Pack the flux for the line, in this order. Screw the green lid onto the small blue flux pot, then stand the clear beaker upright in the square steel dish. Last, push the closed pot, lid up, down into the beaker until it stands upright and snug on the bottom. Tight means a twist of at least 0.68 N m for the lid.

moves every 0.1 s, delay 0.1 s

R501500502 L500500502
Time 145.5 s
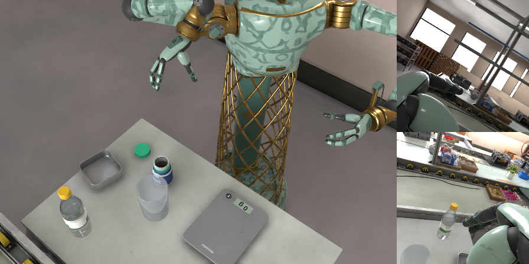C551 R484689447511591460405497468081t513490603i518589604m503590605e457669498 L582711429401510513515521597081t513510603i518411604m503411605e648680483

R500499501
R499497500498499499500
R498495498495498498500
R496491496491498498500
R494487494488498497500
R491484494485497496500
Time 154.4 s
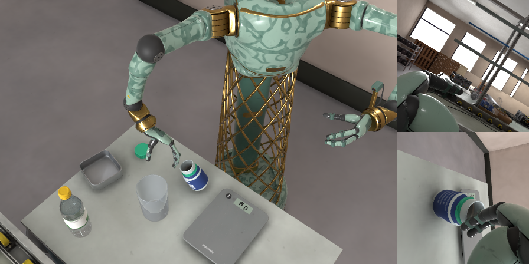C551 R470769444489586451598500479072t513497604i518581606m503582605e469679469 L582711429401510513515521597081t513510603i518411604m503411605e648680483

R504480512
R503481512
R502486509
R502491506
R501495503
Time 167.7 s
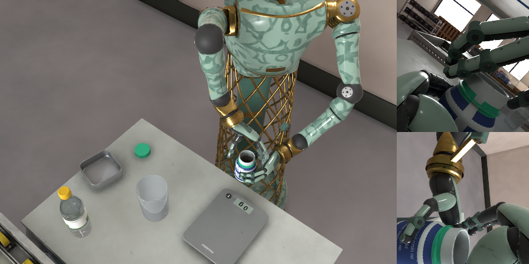C551 R533754436489587452598501479081t512493604i518585606m503586606e510661457 L531766437401509507507500600050t513491604i517428605m503428605e609725474

Re528501502
Re528502502
hold
Re508502501
hold
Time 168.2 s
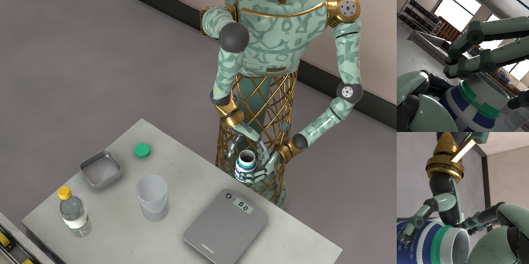C551 R533754436489587452598501479081t512493604i518585606m503586606e520662458 L532766437401508507507500600050t512491604i517429605m503428605e608725474

hold
hold
hold
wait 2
R500494501
R498486501
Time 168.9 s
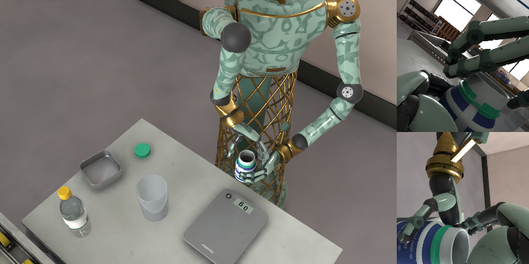C551 R533753435489587452598501479081t512493604i518585606m503586606e521661459 L532766437401509507507500600050t512491604i517429605m503428605e609725474

R490479501502500500500
R480475501504500500500
R468480505505500499500
R457489511506501498500
R452496516506501499500
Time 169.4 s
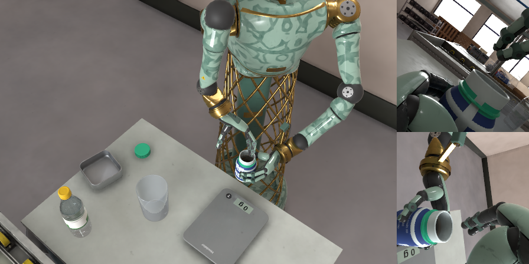C551 R519743438491591459598500479081t513493604i518585606m503586606e506650465 L532766437401508507507500600050t512491604i517429605m503428605e609725474

R451499518507500499500
R452500520507500499500
R452500521507501499500
R453500522507501499500
R453500523507501500500
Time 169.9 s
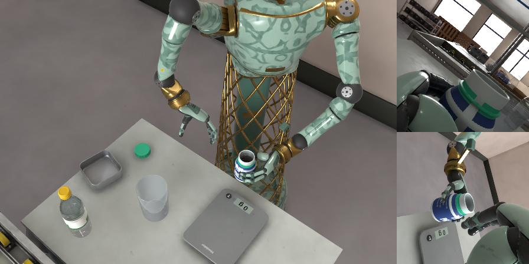C551 R495743448494595469598499478081t513493604i518585606m503586606e492650469 L531766437401509507507500600050t512491604i517429605m503428605e609725474

R452502523508501500500
R452504522508501499500
R454508522508500499500
R455514521508500499500
R459522519507500499500
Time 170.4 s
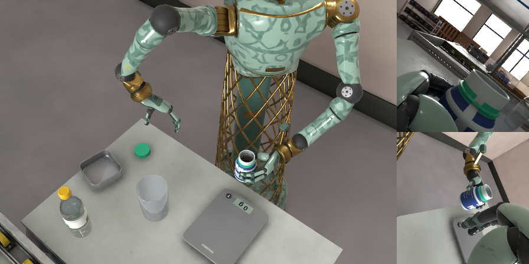C551 R466747462497599485597499477081t513493604i518585606m503586606e476661470 L531766437401509507507500600050t512491604i517429605m503428605e609725474

R464529518507501499500
R471537515507501499500
R479543511507500500500
R487543507506500500500
R494540504504501500500
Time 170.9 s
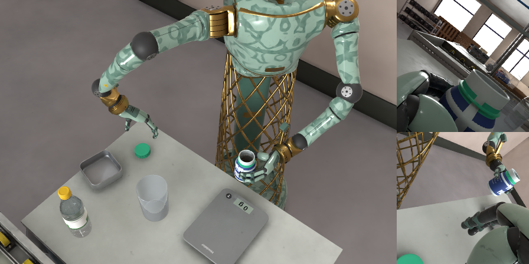C551 R452768469500600499597499477081t513493604i518585606m503586606e464685474 L531766437401509507507500600050t512491604i517429605m503428605e609725474

R499530503
R501519502
R502509502
hold
hold
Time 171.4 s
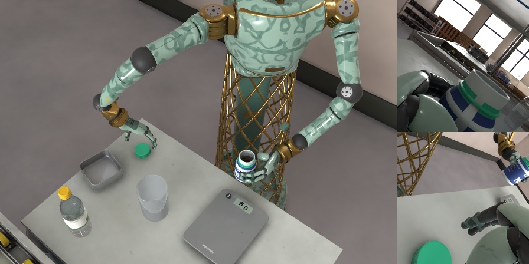C551 R451778469500600500597500476081t513493604i518585606m503586606e463695476 L532766437401509507507500600050t512491604i517429605m503428605e609725474

hold
R501499501
R501500501t500504501i500497500m500496500
R502505502i500497500 Lt504468492m501512498
R502510502i500498499
R501515502t500502500i500502499m500498500
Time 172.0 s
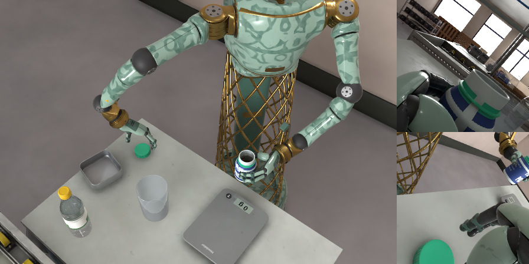C551 R451780469500600500597500476074t513495605i518580607m503583606e463696476 L532766437401509507507500600050t513491604i518429605m503428605e609725474

R501518502
R501516502
R502513501t500503501i500505499m500499500
R502509501t500500499i500508498m500500499
R502505502t500500499i500503499
